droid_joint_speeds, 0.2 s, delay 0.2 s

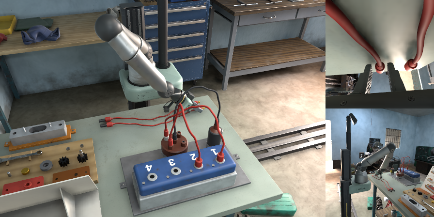R joints 40 49 51 144 87 14 2, 330 212 16, 0 77 -64, -100 -1 -1, 27. Torso joints 527. Base. Camera 1272 -255 819, -76 23 -61, 29 96 -1

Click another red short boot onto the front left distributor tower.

[0.00, -0.02, 0.00, 0.00, -0.02, 0.01, 0.04, 1.00, 0.000, 0.000, 0.000, 0.00]
